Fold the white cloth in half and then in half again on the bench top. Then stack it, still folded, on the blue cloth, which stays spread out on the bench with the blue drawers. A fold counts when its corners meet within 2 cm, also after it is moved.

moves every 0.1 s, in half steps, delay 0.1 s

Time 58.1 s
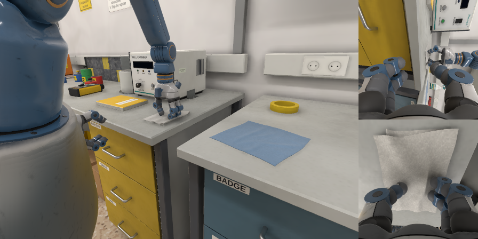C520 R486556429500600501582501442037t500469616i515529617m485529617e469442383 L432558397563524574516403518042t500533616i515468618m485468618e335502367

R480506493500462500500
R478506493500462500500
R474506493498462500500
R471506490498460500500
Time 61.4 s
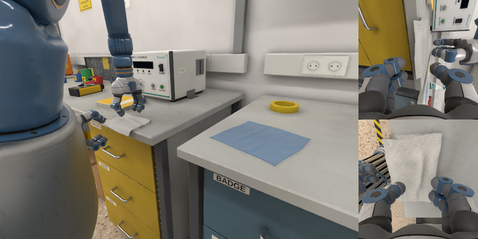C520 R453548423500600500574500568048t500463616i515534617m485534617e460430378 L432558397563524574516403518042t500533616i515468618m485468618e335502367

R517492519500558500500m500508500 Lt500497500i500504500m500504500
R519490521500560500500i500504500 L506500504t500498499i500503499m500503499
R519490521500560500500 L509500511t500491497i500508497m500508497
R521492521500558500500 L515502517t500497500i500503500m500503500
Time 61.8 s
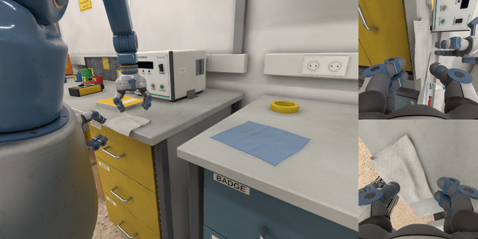C520 R457546427500600500596500529065t500455616i515543617m485543617e458431378 L433559398563524574516403518038t500531616i515471618m485471618e336502367

R521492521500558500500 L517504521t500494498i500506498m500506498
R519492521500558500500 L519504523t500501501i500500501m500500501
R515494519500558500500 L521504523t500497499i500503499m500503499
R513494517500558500500 L521502521t500492497i500506498m500506498
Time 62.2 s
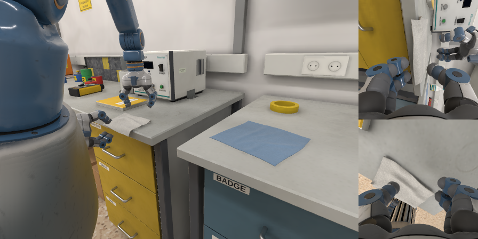C520 R461544432500600500599500485066t500455616i515543617m485543617e456434380 L437559403563524574516403518029t500527614i515475616m485475616e340503369

R513494515500558500500 L517502519500498500500t500500501i500500501m500500501
R511494511500558500500 L513502515t500503502i500498501m500498501
R510496509500554500500 L510502509
R506496506500534500500 L504500504i500497501m500497501
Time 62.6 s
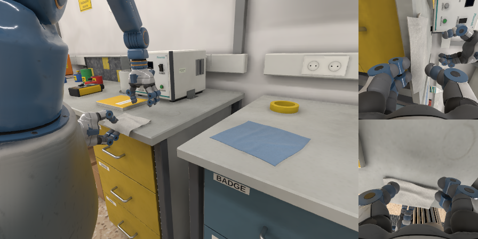C520 R464543435500600499583500444066t500455616i515543617m485543617e453435380 L440560407562524575515403518027t500525615i515476617m485476617e343503370

hold
R500500498
hold
hold
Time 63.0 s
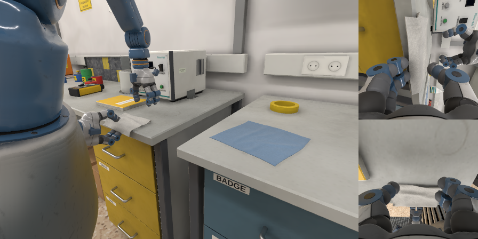C520 R464543435500600499577500436066t500455616i515543617m485543617e452436380 L441560407562524575516403518032t500528616i515474617m485474617e343503370

hold
L500506498
L500512498498502500500
L500512500
L502508502500500500500
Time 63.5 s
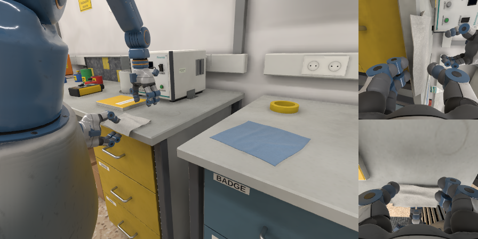C520 R464543435500600499577500436066t500455616i515543617m485543617e452436380 L441562407563525574516403519032t500528616i515474617m485474617e343504370

L504504504
L506498504
L504490502
L502486500
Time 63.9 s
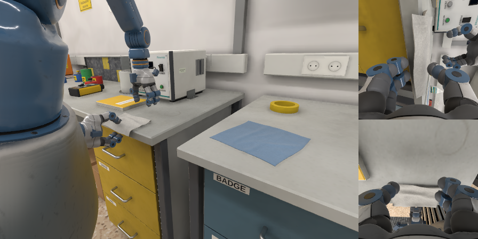C520 R464543435500600499577500436066t500455616i515543617m485543617e452436380 L441562408562525574516403519032t500528616i515474617m485474617e344504370

L500484500
L498484498
L498482498
L498484498
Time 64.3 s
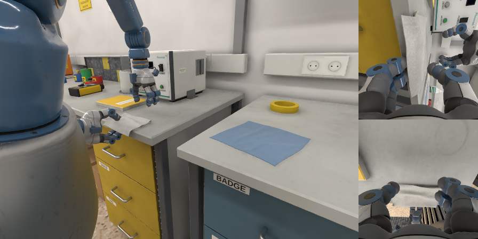C520 R464543435500600499577500436066t500455616i515543617m485543617e452436380 L441558408562525574516403519032t500528616i515474617m485474617e343502371

L500490498
hold
L500498500
hold
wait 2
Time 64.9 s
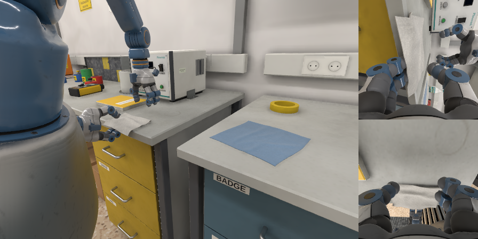C520 R464543435500600499577500436066t500455616i515543617m485543617e452436380 L441557408562525574516403519032t500528616i515474617m485474617e343501371

Lt500495500i500505500m500505500
hold
Lt500495500i500505500m500505500
Lt500495500i500506500m500506500
Lt500495500i500506500m500506500
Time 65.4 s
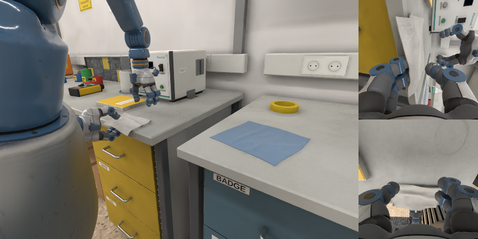C520 R464543435500600499577500436066t500455616i515543617m485543617e452436380 L441557408562525574516403519022t500523616i515478618m485478618e343501371

Lt500495500i500506500m500506500
Lt500495500i500506500m500506500
Lt500494500i500506500m500506500
Lt500494499i500507502m500507502
